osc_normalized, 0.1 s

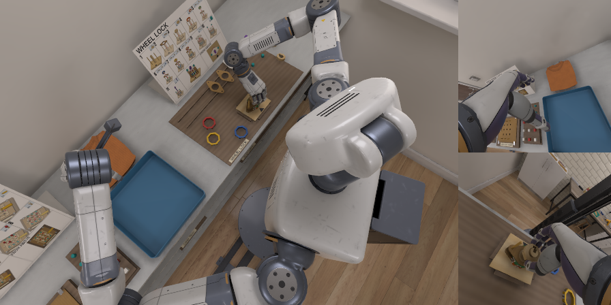R 310 -407 938, 1 -1 -100, -96 29 -1, 39, tips 16 18 124, 21 72 126, 4 72 126, -13 66 122, -28 68 110. L 586 145 1243, 0 0 -100, -100 0 0, 96, tips 15 12 123, 21 -106 124, 4 -106 125, -13 -107 122, -28 -104 102. Base. Camera 176 182 1880, 15 -30 -94, -94 -35 -3

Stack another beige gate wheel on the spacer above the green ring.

[-0.001, 0.000, -0.039, 0.000, 0.000, 0.000, 0.48, 0.000, 0.000, 0.000, 0.000, 0.000, 0.000, 0.000, 0.000, 0.000, 0.000, 0.000, 0.000, 0.000, 0.000, 0.000, 0.000, 0.000, 0.000, 0.000, 0.000, 0.000, -1.00, 0.000, 0.000, 0.000, 0.000, 0.000, 0.000, 0.000, 0.000, 0.000, 0.000, 0.000, 0.000, 0.000, 0.000, 0.000, 0.000, 0.000, 0.000]
